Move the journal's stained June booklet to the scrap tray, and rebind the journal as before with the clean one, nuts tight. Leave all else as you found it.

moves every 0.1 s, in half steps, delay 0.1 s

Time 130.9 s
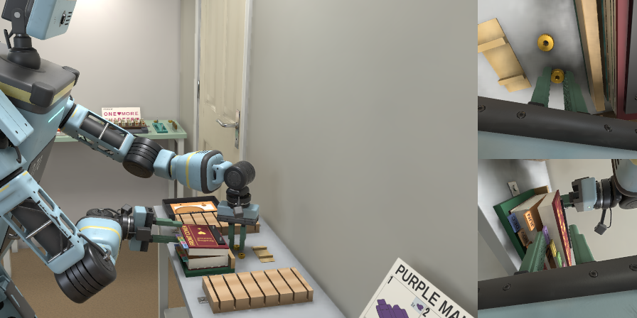C516 R467647582595517527516401505037e427631491 L505662593500600500402500521019e433607622

R498518500 L498420498500476500500
R486514496500500496500 L486412496500476500500
R473508493 L467420492500476502500
R460500481 L443448487500476502500e484514532
R454494468 L428478483500474500500e476518545
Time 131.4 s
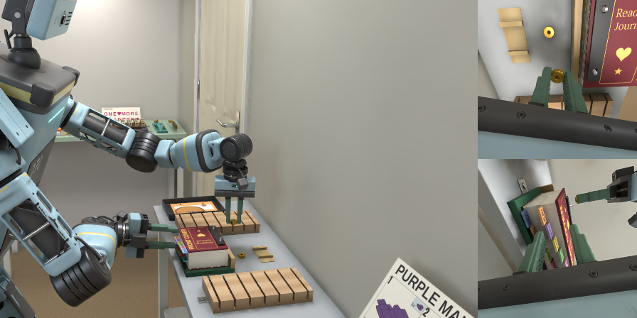C516 R463651580595514527514401504036e424633491 L500642591500600500400500498019e434604627

R451490456 L435498486500474502500e478512544
R454486450 L457502491500478502500e488502529
R465488457 L479504493500486502500e494500513
R477492471
R490496487
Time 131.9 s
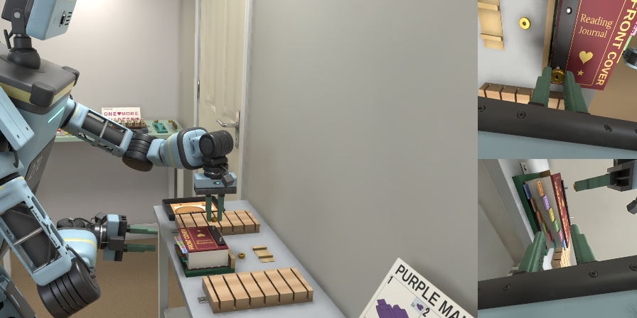C516 R452648569595514527514401504036e421635482 L488641589500600500402500480019e430607635

hold
hold
L500506500
R500500500 L498512500
L498514500500500498500
L500512500
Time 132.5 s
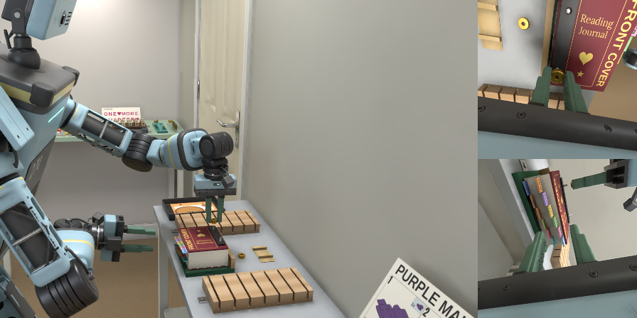C516 R451647568595514527513401504036e421635480 L488642589499600500402499480019e430607635

L500512500
L500510500
L500506500
hold
hold
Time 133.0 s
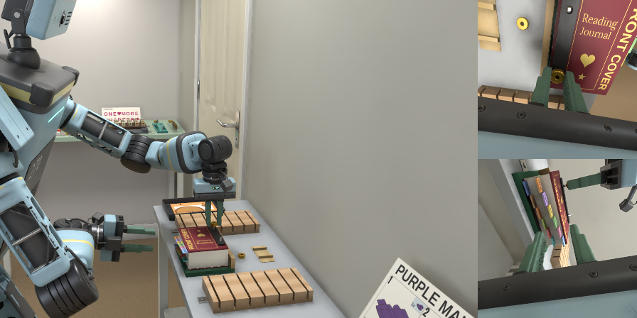C516 R451647568595514527513401504036e421635480 L488645589501600500402501480019e429608636

hold
L500500500500502500500
L500502500500512500500
L500502500500526500500
L500502500500548500500
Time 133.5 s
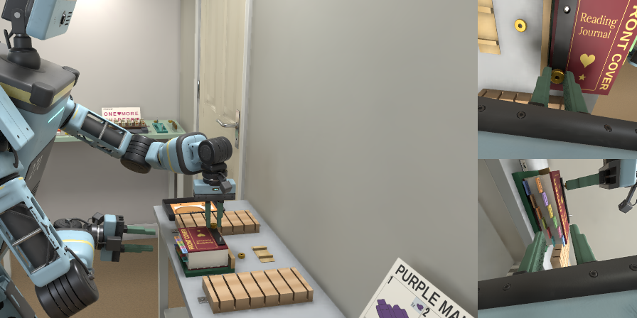C516 R451647568595514527513401504036e421635480 L488645589500600500401500483019e429608636

L500504500500568500500
L500506500500578500500
L500506500500580500500
L500504500500580500500
L500504500500580500500
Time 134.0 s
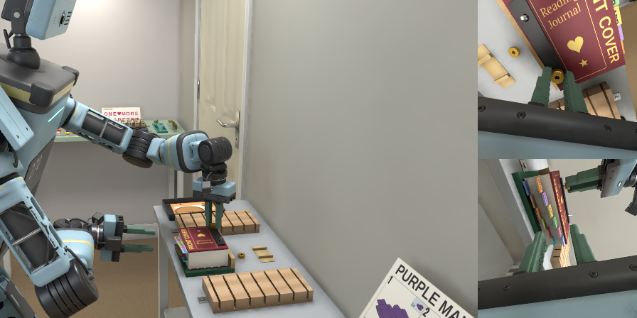C516 R451647568595514527513401504036e421635480 L488645589501600500413501550019e430605638

L500504500500580500500
L500504500500580500500
L500504500500580500500
L500504500500580500500
L500504500500580500500
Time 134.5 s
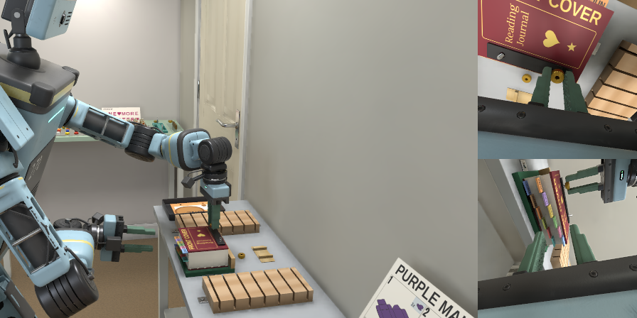C516 R451647568595514527513401504036e421635480 L488645589501600499470501595019e431601641

L500504500502580500500
L500504498502580500500
L500504498500580500500
L500504500500580500500
L500504498500580500500
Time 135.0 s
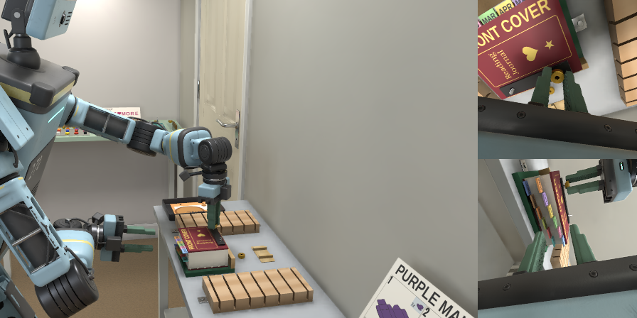C516 R451647568595514527513401504036e421635480 L488645589501600500543500590019e432598643

L500504498500580500500
L500504498500580500500
L500504498500580500500
L500504498500580500500
L500504498500580500500
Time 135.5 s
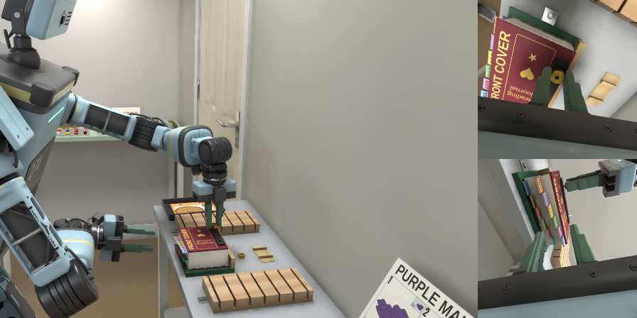C516 R451647568595514527513401504036e421635480 L488645589501600499590500543019e433595644

L500504498500580500500
L500504498500582500500
L500504498500580500500
L500504498500580500500
L500504498500580500500
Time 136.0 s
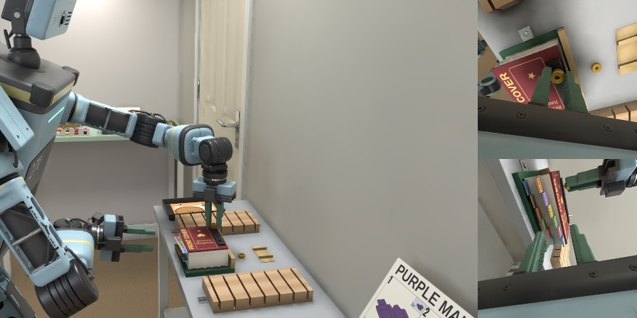C516 R451647568595514527513401504036e421635480 L488645589500600499593500463019e434592645

L498504498500580500500
L498504498500580500500
L500504498500580500500
L500504500500580500500
L498504500500582500500
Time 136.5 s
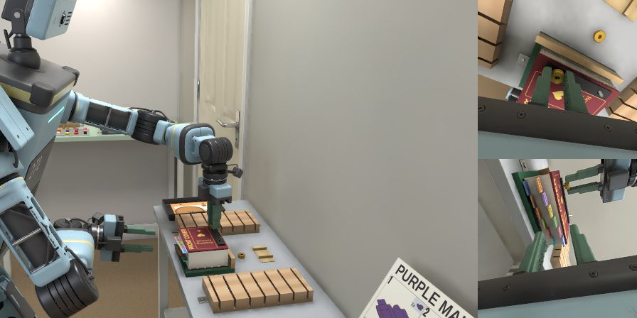C516 R451647568595514527513401504036e421635480 L488645589500600499543500410019e435589645

L498504500500582498500
L500504500500580500500
L500504500500580500500
L498504500500576500500
L498504500500550500500
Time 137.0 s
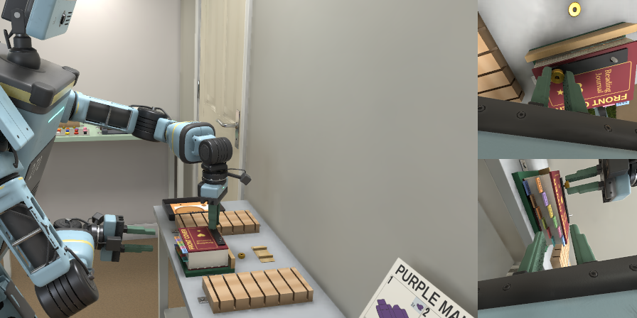C516 R451647568595514527513401504036e421635480 L488645589501600499469500405019e435587646

hold
hold
L500504500500500500500
hold
L500500500
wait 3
L500502500500492500510
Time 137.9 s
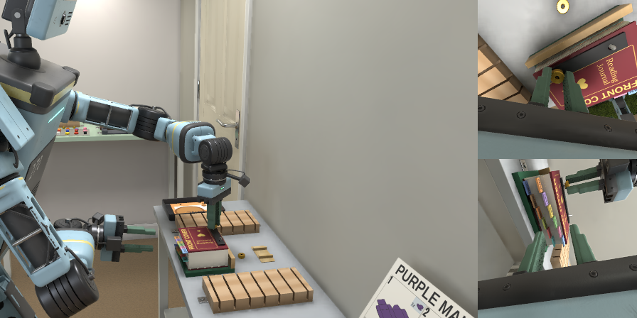C516 R451647568595514527513401504036e421635480 L488645589500600499455500411019e435587646

L498502500500478500500
L498502500500442500500
L500502500500408500500
L500502500500392500500
L500500500500388500500
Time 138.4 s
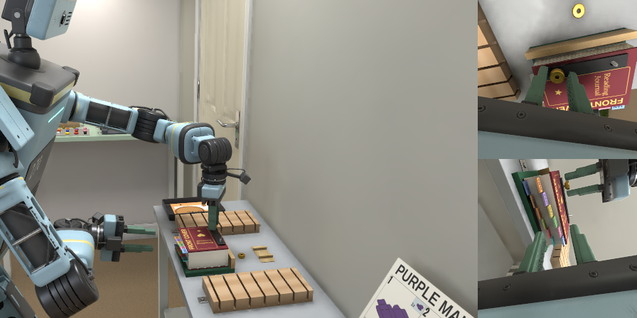C516 R451647568595514527513401504036e421635480 L488646589501600500494500400029e435589646

L500500500500388500500e499510496
L500500500500390500500
L500500500500390500500
L500500498498388500500
L500500500500388500500
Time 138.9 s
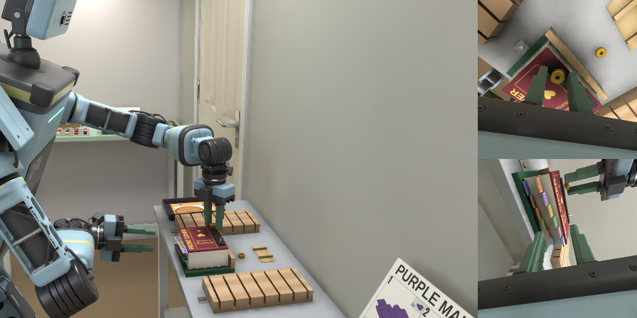C516 R451647568595514527513401504036e421635480 L488646589501600500583499445029e434593644

L500500500500388500500
L500500500500388500500e497514494
L500500500498388500500
L500500500500390500500
L500502500500390500500
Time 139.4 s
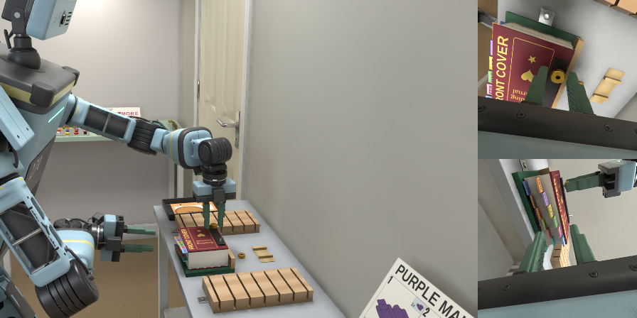C516 R451647568595514527513401504036e421635480 L488645589501600500589500545029e432597643

L500500500500388500500
L500500500498388500500
L500500500500388500500e493518489
L500500500500388500500
L500500500500390500500
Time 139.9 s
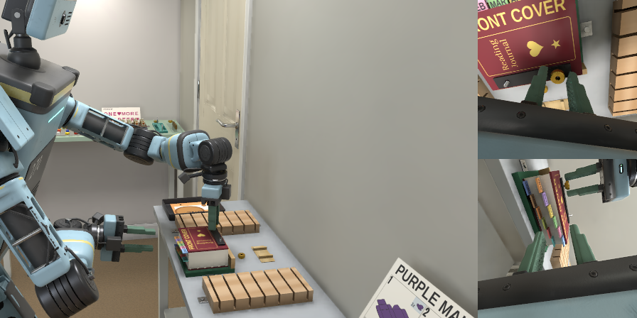C516 R451647568595514527513401504036e421635480 L488646589500600500506500600029e430604639

L498502500498390500500
L500500498500388500500
L500500500500388500500e494520481
L500500500500390500500
L500498500500390500500
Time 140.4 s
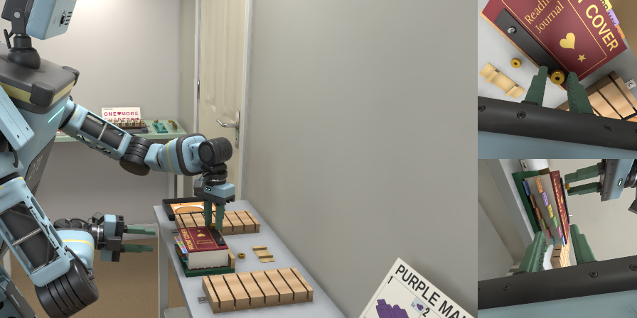C516 R451648568595514527513401504036e421635480 L488646588500600500417500556029e428610634

L500500498500388500500
L500500500500396498500
L500500500500436498500
L500500500500476500500
hold
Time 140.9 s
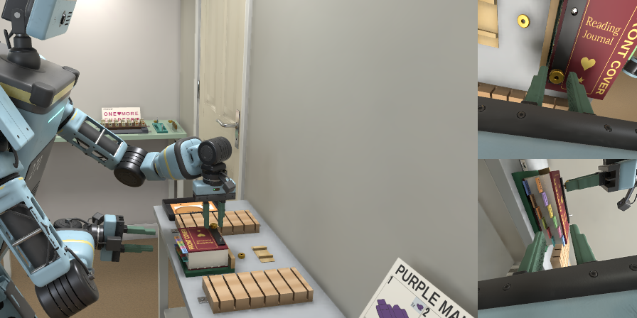C516 R451647568595514527513401504036e421635480 L488645589500600500405500469029e426616628

hold
L502500500
L502498502500504500471
L502498502500512500500e505492511
L500498500500528500500e509480525
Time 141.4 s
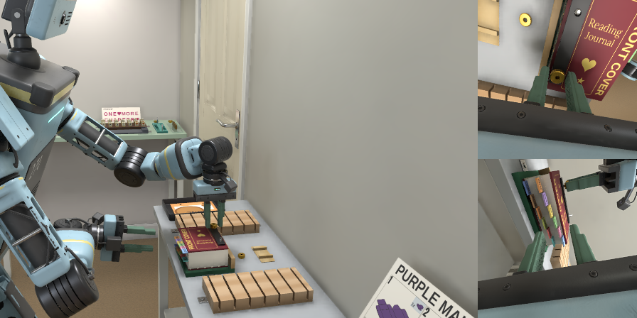C516 R451647568595514527513401504036e421635480 L488645589500600499405500469019e426616627

L500498500500562500500e518454549
L500500500500594500500e523438559
L500500500500608500500
L500500500500612500500
L500500500502612500500e508472517
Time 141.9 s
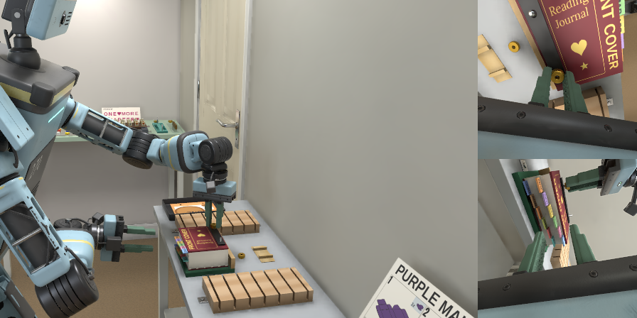C516 R451648568595514527513401504036e421635480 L488645589500600499409501541019e430606638

L500500500502612500500
L500500500500610500500
L500500500500610500500
L500500500500612500500
L500500500500612500500
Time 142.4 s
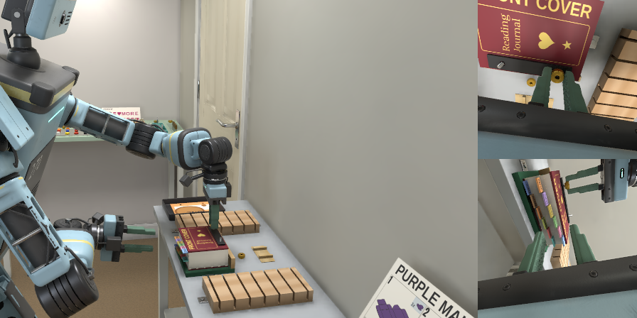C516 R451648568595514527513401504036e421635480 L488645589501600500490501599019e432599642

L500500500502612500500e509474509
L500500500502612500500
L500500500500612500500
L500500500500612500500
L500500500500610500500
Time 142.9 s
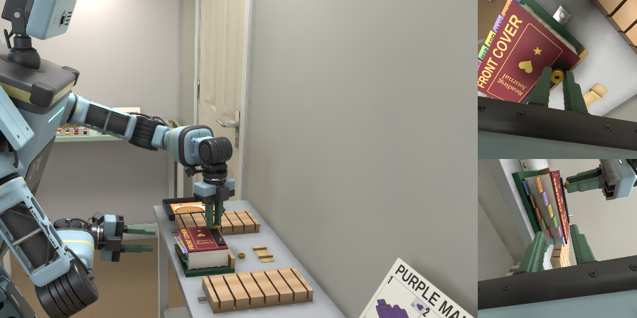C516 R451647568595514527513401504036e421635480 L488645589500600499581500559019e433594644

L500500500500610500500
L500500500500612500500e505478505
L500500500500612500500
L500500500500612500500
L500500500500612498500
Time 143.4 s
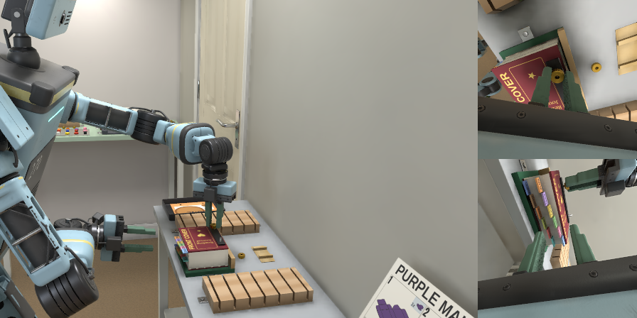C516 R451647568595514527513401504036e421635480 L488645589500600499592500460019e434589645

L500500500500612498500
L500500500500612500500
L500500500500610500500e506482503
L500500500500610500500
L500500500500612498500
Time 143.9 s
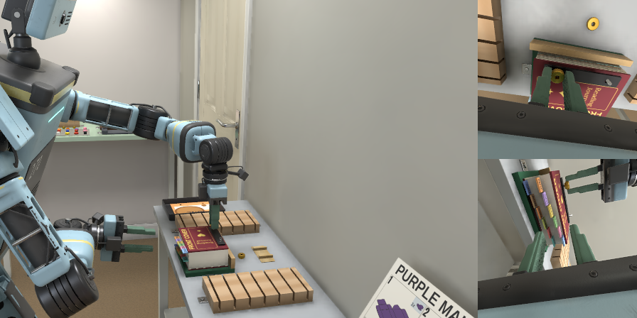C516 R451648568595514527513401504036e421635480 L488645589500600499512499401019e435586646

L500500500500604498510
L500500502500558500500
L500500502500502500500
L500500500500448500500
L500500500500410500500e500506498
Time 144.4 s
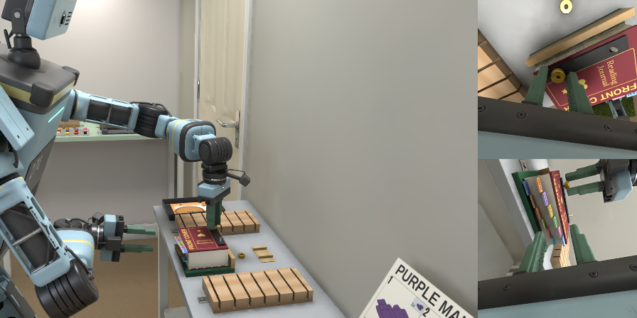C516 R451647568595514527513401504036e421635480 L488645589501600500464500407029e436584646

L500500500500392500500
L500500500500390500500
L500500500500390500500
L500500500500390500500e498510498
L500500500500390500500
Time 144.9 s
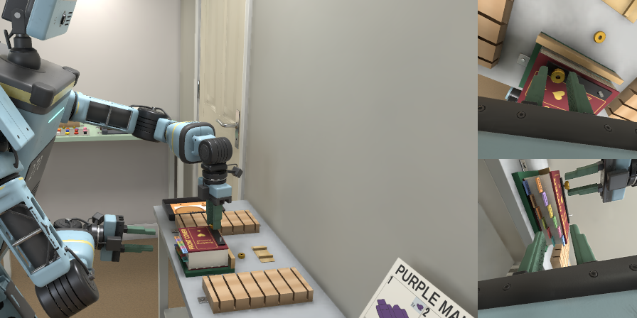C516 R451647568595514527513401504036e421635480 L488645589500600500559500419029e435587646

L500502500500390500500
L500502498498390500500
L500500498498392500500e497510496
L500500500500392500500
L500500500500390500500
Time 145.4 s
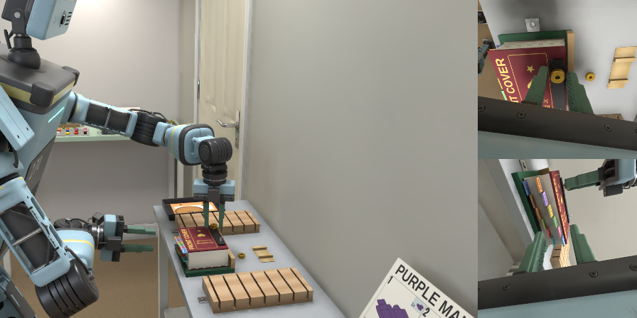C516 R451647568595514527513401504036e421635480 L488645589501600499600499508029e434591645

L498502500500390502500
L500498500500390500500
L500500500500390500500e497514496
L500502500500392500500
L502500500500390500500
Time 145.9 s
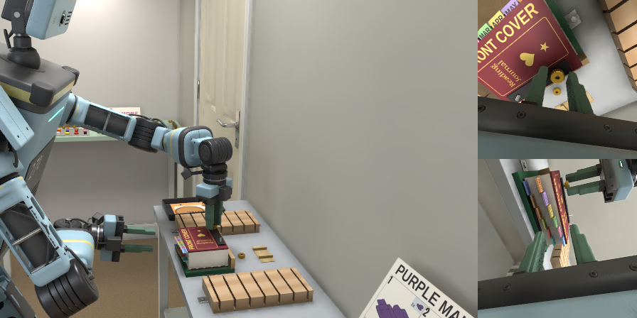C516 R451648568595514527513401504036e421635480 L488645589500600500544500590029e433595643

L500500500500390500500
L500500500500390500500
L500500500500392500500e495518493
L500500500500392500500
L500500500500390498500
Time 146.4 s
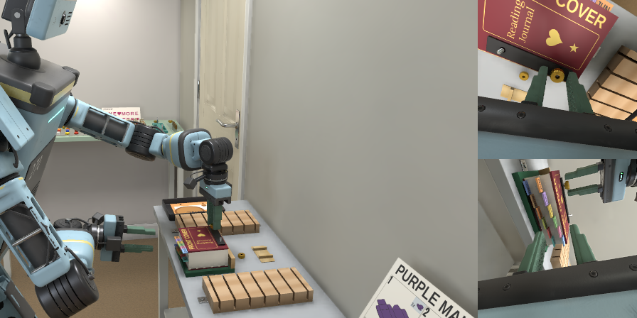C516 R451648568595514527513401504036e421635480 L488645589500600500447500585029e431601641

L500500498500390498500
L500500500498390500500e492520487
L500500500498390500500
L500500500500398500500
L498502500500438500500
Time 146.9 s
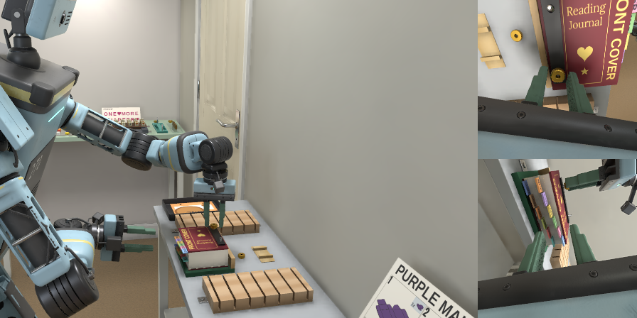C516 R451647568595514527513401504036e421635480 L488645589500600499400500498029e429607637

L500500500500478500500
hold
hold
L500500500500512500471
L500500500500530500500
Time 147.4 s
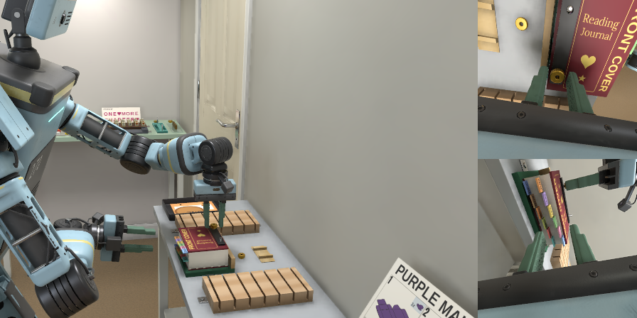C516 R451647568595514527513401504036e421635480 L488645589500600499402500480029e429609635

L500500500500562500500e508482515
L500500500500594500500
L500500500500608500500
L500500500500610500500
L500500500500612500500e508474515
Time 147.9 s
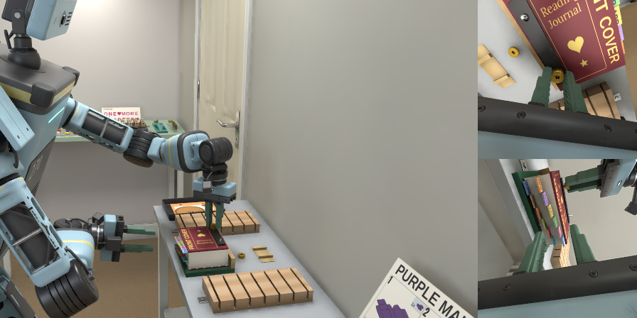C516 R451647568595514527513401504036e421635480 L488645589500600499410500543019e430605639

L500500500500612500500
L500500500500612500500
L500500500500612498500
L500500500500610498500
L500500500500610500500e507474509
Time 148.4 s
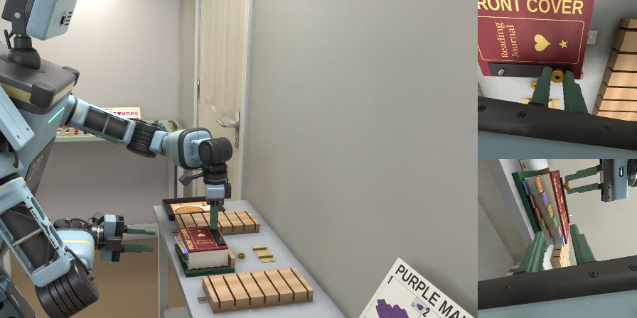C516 R451647568595514527513401504036e421635480 L488646589501600499502501600019e432599642

L500500500502612500500
L500500500502612500500
L500500500500610500500
L500500500500612500500
L500500500500612500500
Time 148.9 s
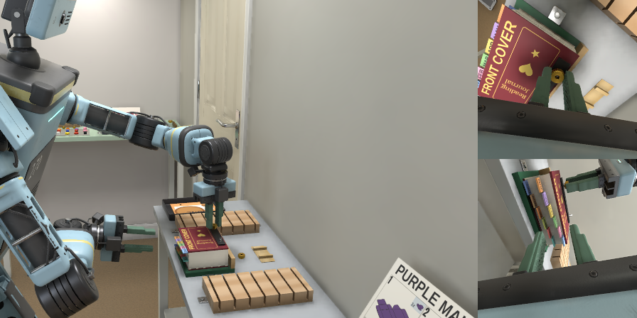C516 R451648568595514527513401504036e421635480 L488646589500600499587500549019e433593644

L500500500500612500500e505480507
L500500500500612500500
L500500500502612498500
L500500500500610498500
L500500500500610500500
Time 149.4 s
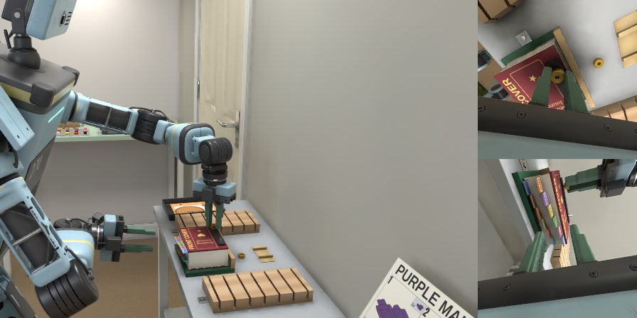C516 R451647568595514527513401504036e421635480 L488646589500600500591500458019e435589645

L500500500500612500500e506482503
L500500500500612500500
L500500500500612500500
L500500500500612500500
L500500500500612498500
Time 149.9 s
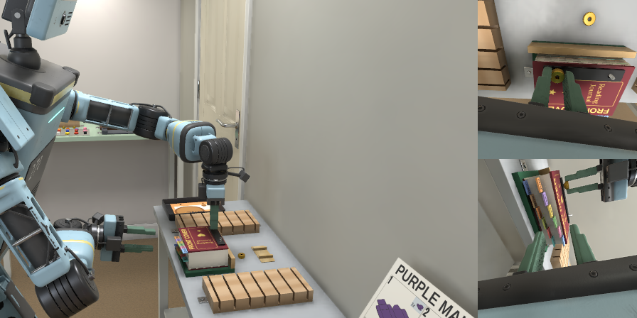C516 R451647568595514527513401504036e421635480 L488646589500600500499500400019e436585646

L500500500500602498511e502486502
L500500500500556500500
L502500502500502500500
L500502500500448500500
L500500500500410500500
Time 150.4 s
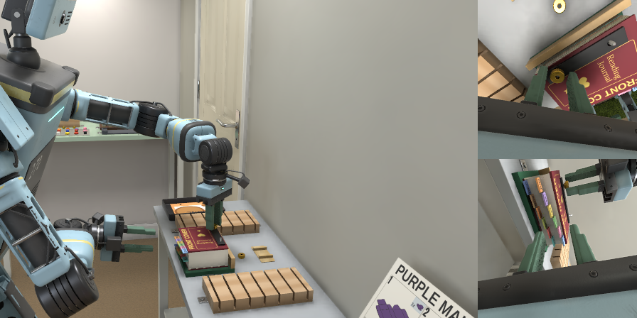C516 R451648568595514527513401504036e421635480 L488646589501600500453500412030e436583646

L500500500500394500500
L500500500500390500500e498508500
L500500500500390500500
L500500500498390500500
L500500500498390500500
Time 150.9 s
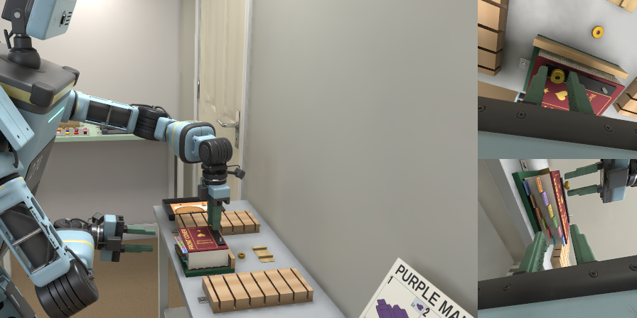C516 R451647568595514527513401504036e421635480 L488646589500600500548500413030e435586646

L500500500500390500500e498510498
L500500498500390500500
L500500500500390500500
L500500500500390502500
L500500500500390502500
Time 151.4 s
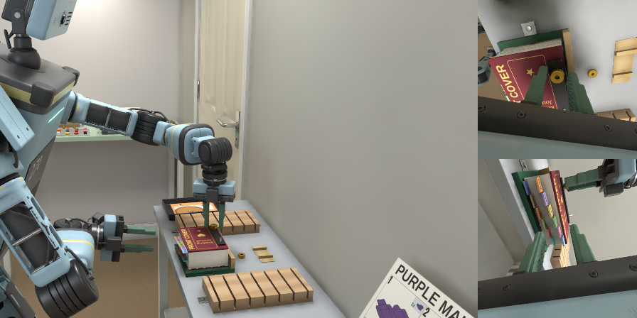C516 R451647568595514527513401504036e421635480 L488646589501600500600499497030e434590645

L500500500500390500500e497510496
L500500500500392500500
L500498500500392500500
L500502500500390500500
L500500500500390500500
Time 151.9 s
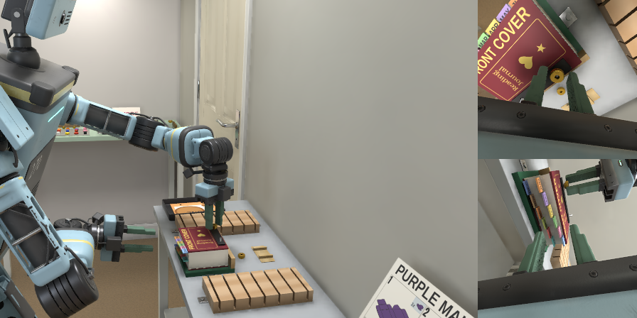C516 R451648568595514527513401504036e421635480 L488646589500600500555500584030e433594644

L500500498500390500500e497516496
L500500498500390500500
L500500500500390500500
L500498500500390500500
L500500500500390500500
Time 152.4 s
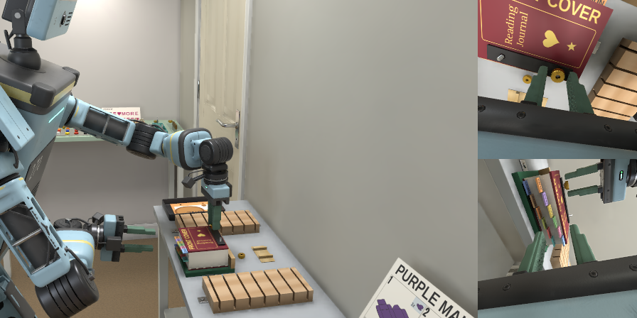C516 R451647568595514527513401504036e421636480 L488645589500600500456500590030e432600641

L500500500500390498500e493518489
L500500500500392498500
L500500500500392500500
L500502500500398500500
L500500498500436500500
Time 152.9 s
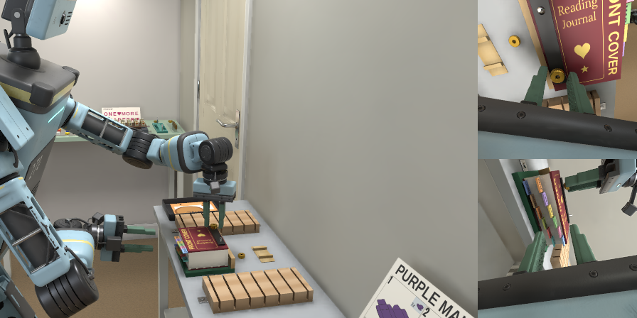C516 R451648568595514527513401504036e421635480 L488645589500600500400500510030e430605638

L500500500500476500500
hold
hold
L500500500500514500470
L500500498500530500500e503488510
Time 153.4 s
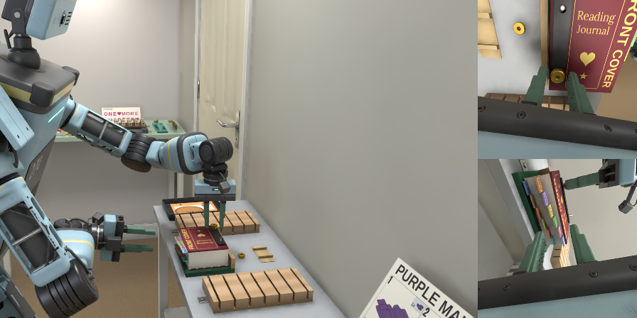C516 R451647568595514527513401504036e421635480 L488645589500600500400500491030e429608636

L500500500500562500500
L500500500500594500500
L500500500500608500500
L502500500500612500500
L502500500500612500500e508474515
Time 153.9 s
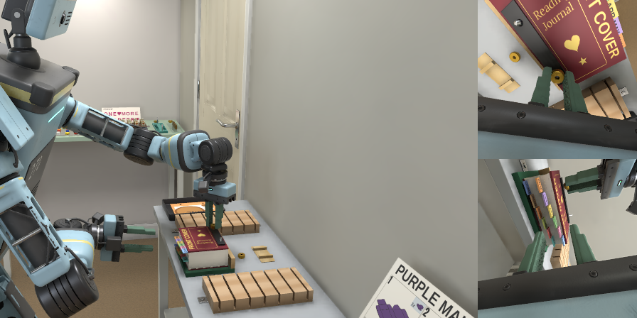C516 R451647568595514527513401504036e421635480 L488645589500600500421501561019e430603639

L502500500500610500500
L500500500502610500500
L500500500502612500500
L502500500500612500500
L502500498500612500500e507476509
